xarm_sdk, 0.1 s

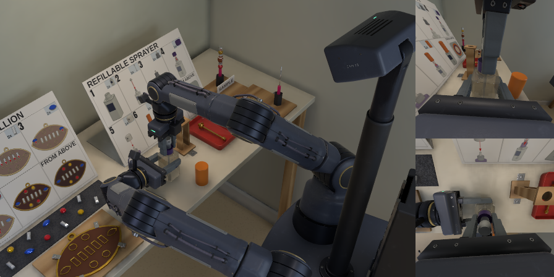R 548 -115 121, 0 0 -100, -14 -99 0, 31. L 546 -122 70, -23 -96 -14, -97 23 0, 49. Base. Camera -91 856 1214, 34 -66 -67, -89 -46 0
right.set_servo_cartesian([547.6, -115.0, 120.6, -179.8, 0.3, -8.1])
right.set_gripper_position(241)
left.set_servo_cartesian([546.2, -121.6, 70.3, 178.9, -82.0, -102.1])
left.set_gripper_position(380)
base.move(0.0, 0.0, 0.0)

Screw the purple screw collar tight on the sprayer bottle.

right.set_servo_cartesian([547.9, -115.3, 119.9, -180.3, 0.1, -8.6])
right.set_gripper_position(319)
left.set_servo_cartesian([546.3, -121.7, 70.6, 179.4, -82.0, -102.1])
left.set_gripper_position(307)
base.move(0.2, 0.0, 0.0)
